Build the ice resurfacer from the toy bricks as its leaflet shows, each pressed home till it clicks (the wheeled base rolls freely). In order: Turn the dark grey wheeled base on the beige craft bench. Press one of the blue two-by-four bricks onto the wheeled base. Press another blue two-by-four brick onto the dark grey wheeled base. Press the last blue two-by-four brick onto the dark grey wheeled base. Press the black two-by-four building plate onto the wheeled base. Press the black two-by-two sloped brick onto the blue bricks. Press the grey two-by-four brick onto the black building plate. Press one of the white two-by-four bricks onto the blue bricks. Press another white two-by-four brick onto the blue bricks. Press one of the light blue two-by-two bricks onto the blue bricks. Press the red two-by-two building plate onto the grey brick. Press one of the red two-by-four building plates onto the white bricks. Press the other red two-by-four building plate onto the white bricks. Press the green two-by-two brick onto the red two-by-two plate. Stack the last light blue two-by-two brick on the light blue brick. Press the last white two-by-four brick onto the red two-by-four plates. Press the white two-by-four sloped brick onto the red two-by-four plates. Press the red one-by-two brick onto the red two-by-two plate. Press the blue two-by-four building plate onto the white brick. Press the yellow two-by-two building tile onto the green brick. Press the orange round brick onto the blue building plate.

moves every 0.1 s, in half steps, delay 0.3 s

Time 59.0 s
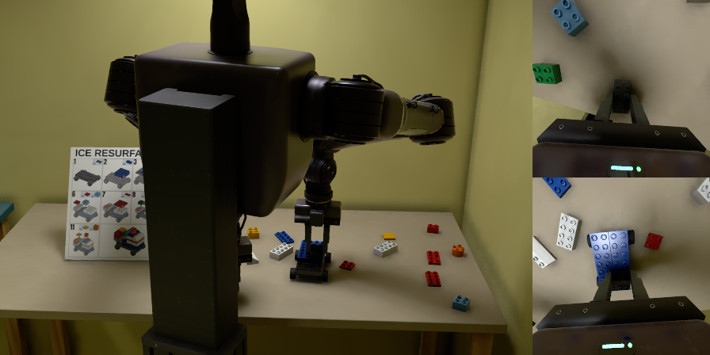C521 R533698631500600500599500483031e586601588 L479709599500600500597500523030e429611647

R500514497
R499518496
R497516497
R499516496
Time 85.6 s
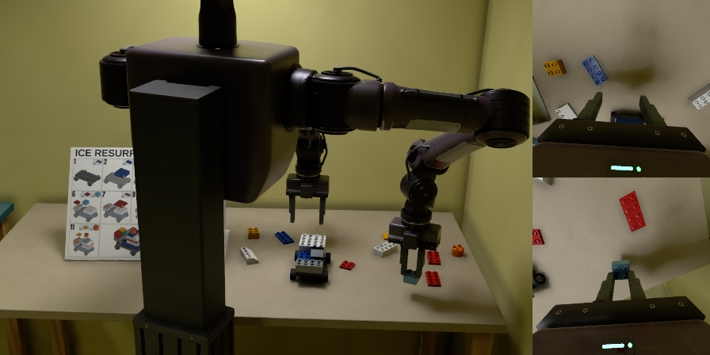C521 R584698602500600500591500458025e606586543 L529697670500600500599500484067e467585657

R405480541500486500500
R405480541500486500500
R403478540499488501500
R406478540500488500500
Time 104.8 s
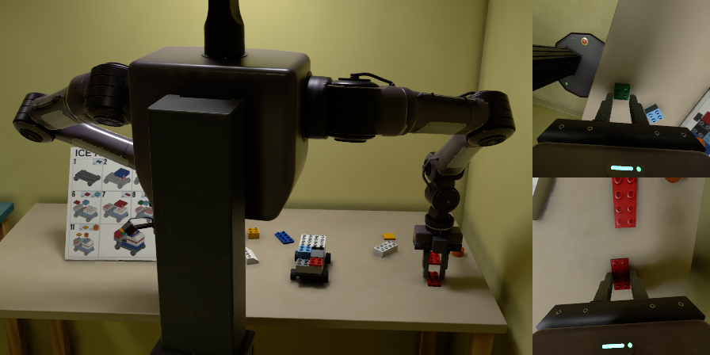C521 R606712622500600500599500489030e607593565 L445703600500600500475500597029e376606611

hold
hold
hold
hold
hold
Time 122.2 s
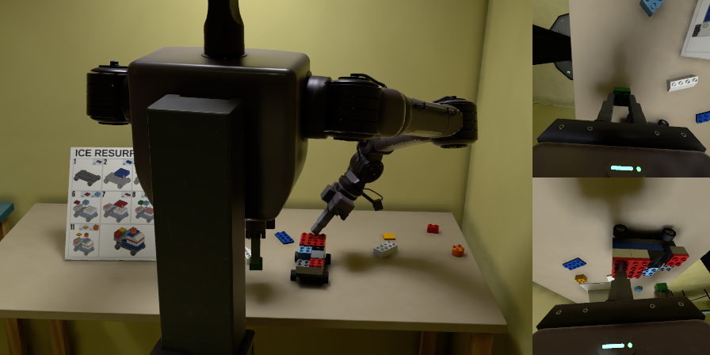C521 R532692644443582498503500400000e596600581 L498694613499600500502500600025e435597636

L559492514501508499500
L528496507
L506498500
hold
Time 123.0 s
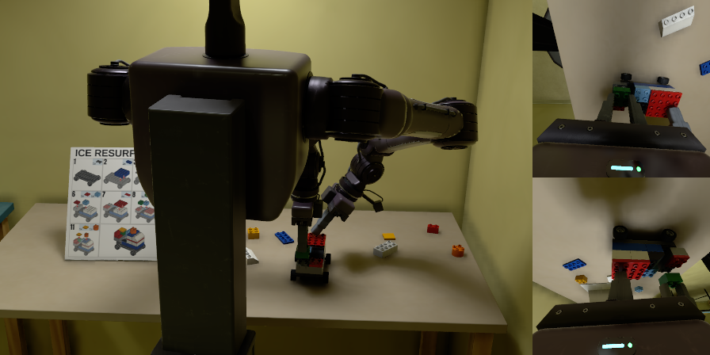C521 R532692644442582498503500400000e596601582 L524690618500600500514500599025e456595632

L497512494
L499510496
L500508497
L499506499
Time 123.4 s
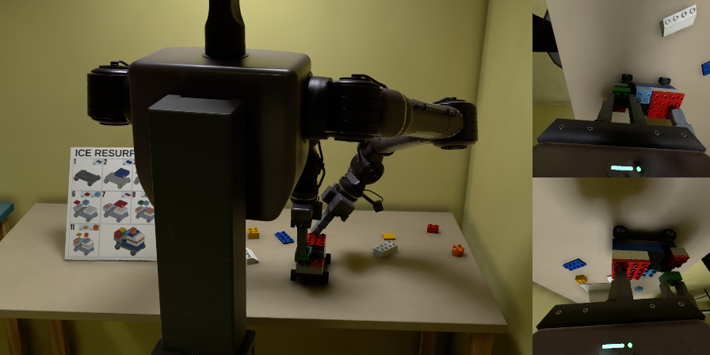C521 R532692644442582498503500400000e596601582 L523691618500600500515500599025e456596632

L499504499
L499502499
L500502500
L501502499
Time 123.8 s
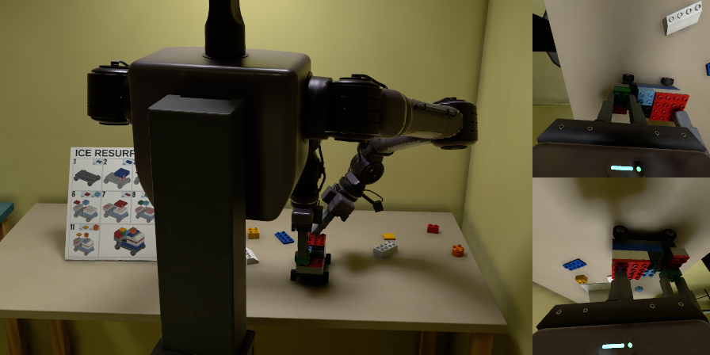C521 R532692644442582498503500400000e596601582 L524693617500600500515500599025e457597631

L499506499
L499514499
L499518499
L497516500
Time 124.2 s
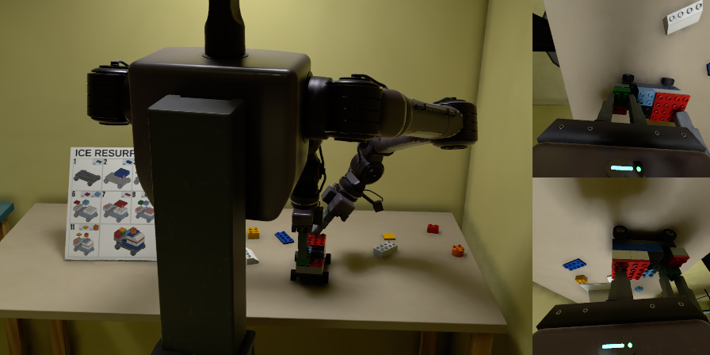C521 R532692644442582499503500400000e596601582 L524694617499600500515500599025e458597631

R497506497500500500500 L497516500
hold
L497510500
L497504500
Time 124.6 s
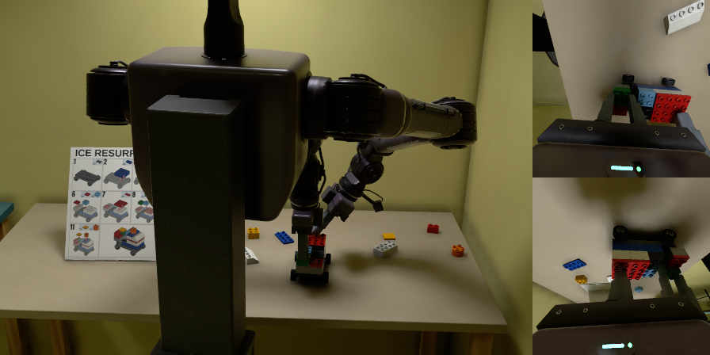C521 R532692644442582499503500400000e596601582 L524695617500600500515500599025e458598631

L499502499
R499506496
hold
hold
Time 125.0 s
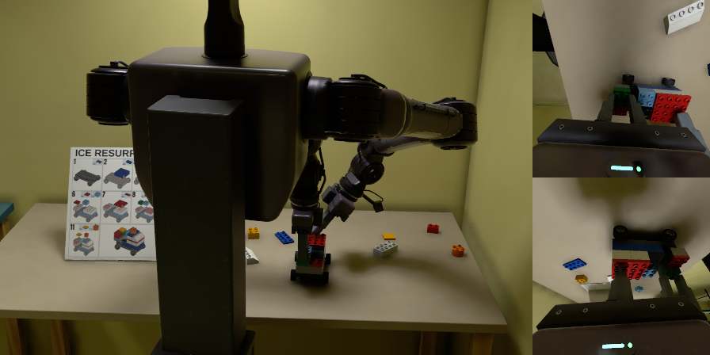C521 R532692644442581499503501400000e596601582 L524695617500600500515500599025e457598631

hold
hold
L499500499500500500510
hold
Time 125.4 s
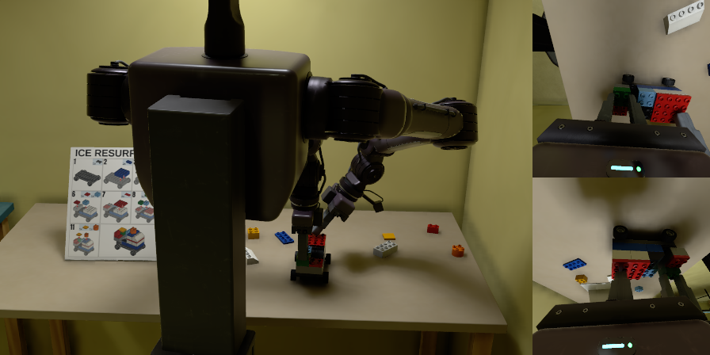C521 R532692644442581499503501400000e596601582 L524695617500600500515500599025e457598631

L499498499
hold
hold
hold
hold
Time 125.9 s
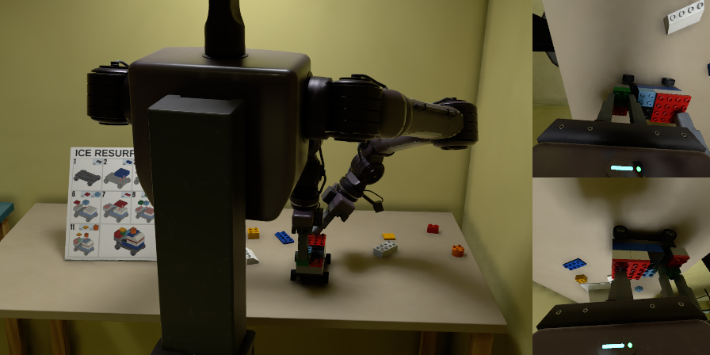C521 R532692644442581499503501400000e596601581 L524695617500600500515500599025e458598631

R499504496 L497496500
R499500496 L494474500
R500492497 L486456499499502499495e487468512
R499474496499500493500 L456466502500508500500e465454521
R498458491501500483500 L422490504500516500500e444464524
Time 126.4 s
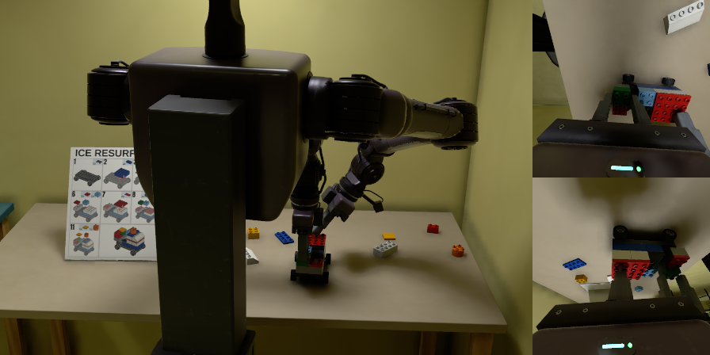C521 R532692644442581499503501400000e596601581 L524695617500600500515500599035e458598631

R500456476501500453500 L402508506500520500500e424482523
R504458463500500426500 L398518507500520500500
R507462466502500425500 L396524505500520500500
R508468473503500441500e449454563 L399526505500522500500
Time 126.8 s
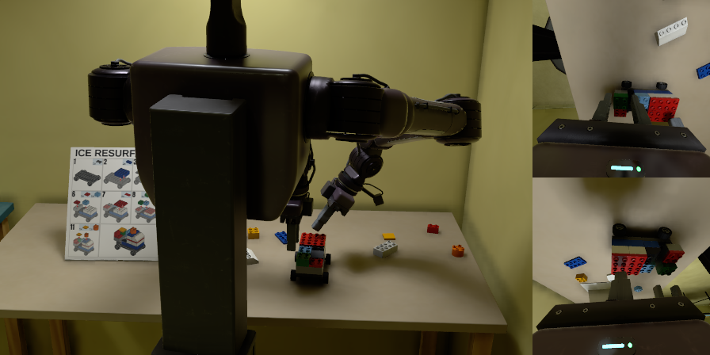C521 R533688643447585499503500400000e598598581 L515688618500600500521500598035e450590635

R508482485502498466500 L401524507500522500500
R505494493501500486500 L402524506500520500500
L402524506500520500500
L402524506500520500500
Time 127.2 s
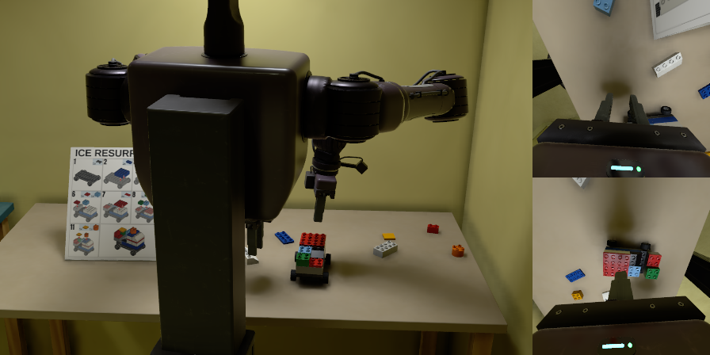C521 R534680637494600500502500400000e591587591 L493693620500600500537500593030e430589638

R500498497 L402522506500520500500
L405522506500520500500e412502469
L421520505500518500500e422512465
L440516503501514501500e443514471
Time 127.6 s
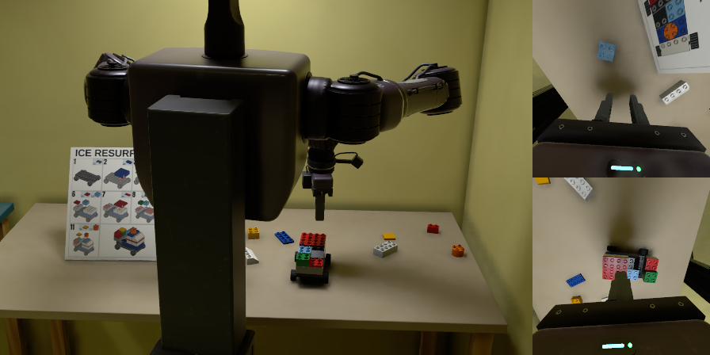C521 R535679636500600500502500400000e589586593 L471699622500600500551500586030e410589636

L467506500e471508483
Le490502495
hold
L503500497
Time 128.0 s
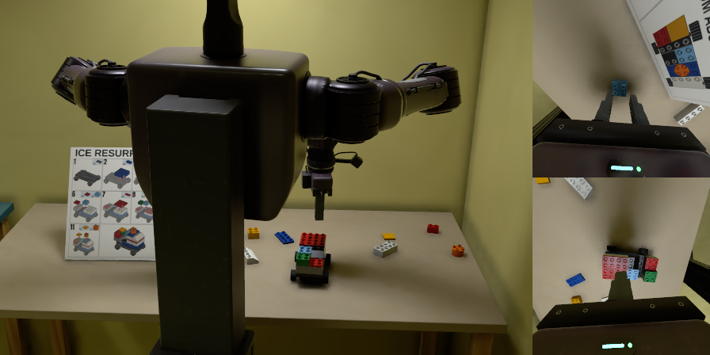C521 R535679636500600500502500400000e589586593 L453703623500600500562500578030e393590629

L501502499
L501514499
L503526497
L501526499
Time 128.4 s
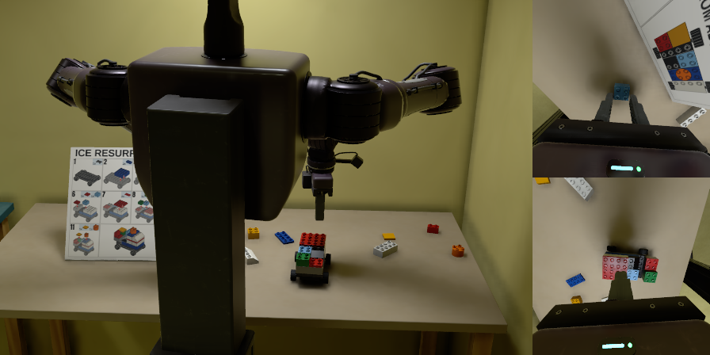C521 R535679636500600500502500400000e589586593 L452703623500600500563500578030e391590628

L501520499
L501512499
hold
L499502499500500500470
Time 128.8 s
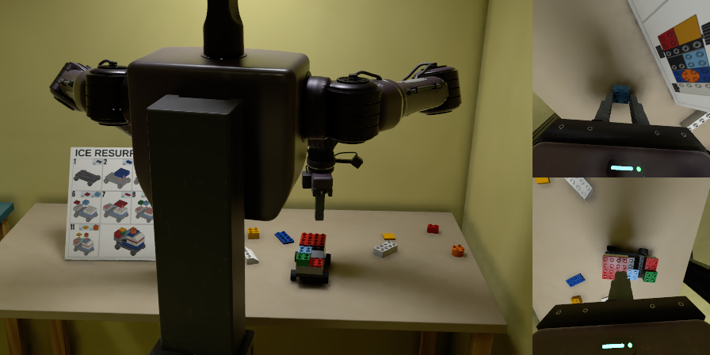C521 R535679636500600500502500400000e589586593 L453707623500600500563500578030e393593628

hold
hold
hold
hold
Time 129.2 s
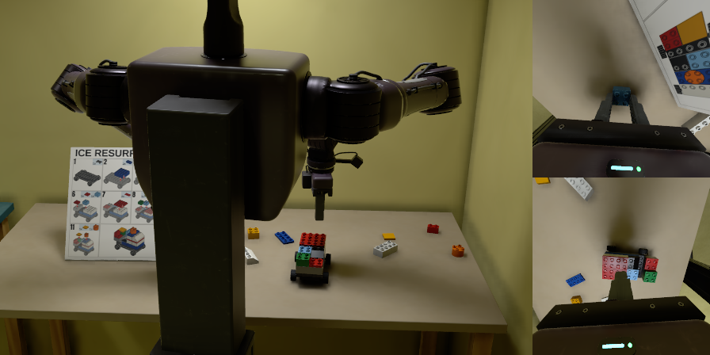C521 R535679636500600500502500400000e589586593 L453709623500600500562500578030e394594629

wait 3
R519512491500488500529e507498493 L512480492500496500500
R539526486500476500500e518494484 L528460486500492500500
R553534481501472501500 L558458474500488500500
R559538479501468501500 L585466460499482501500
